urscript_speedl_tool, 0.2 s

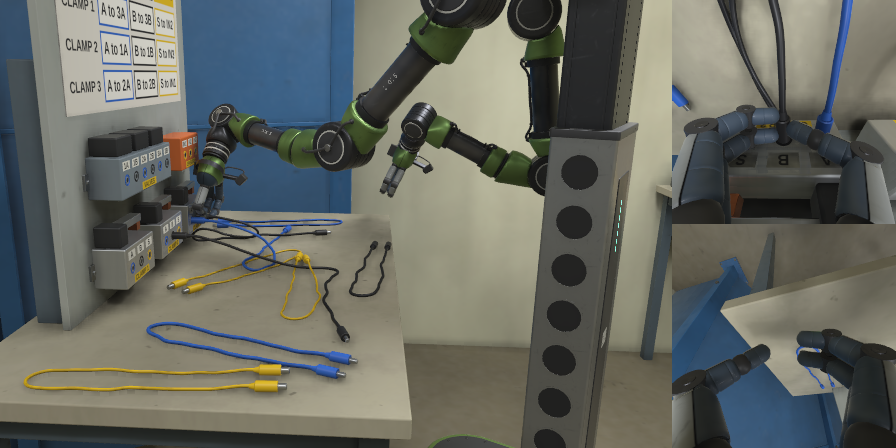R 144 324 1617, -38 92 8, -22 0 -97, 26, tips 0 -22 129, 12 21 131, -12 21 131. L -310 341 1379, -18 98 3, -18 0 -98, 6, tips 0 11 127, 12 -13 130, -12 -12 131. Base. Camera 405, 0 25 97, 100 -1 0

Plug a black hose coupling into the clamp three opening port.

speedl(in_tool([0.000, 0.000, 0.000, 0.00, 0.00, 0.00]), a=5) # right
rq_move(202) # right
set_thumb([0.000, 0.000, 0.000]) # right
set_index([0.000, 0.000, 0.000]) # right
set_middle([0.000, 0.000, 0.000]) # right
speedl(in_tool([0.000, 0.000, 0.000, 0.00, 0.00, 0.00]), a=5) # left
rq_move(218) # left
set_thumb([0.000, 0.066, 0.025]) # left
set_index([0.000, -0.055, 0.015]) # left
set_middle([0.000, -0.056, 0.020]) # left
set_base([-0.002, -0.001, 0.00])
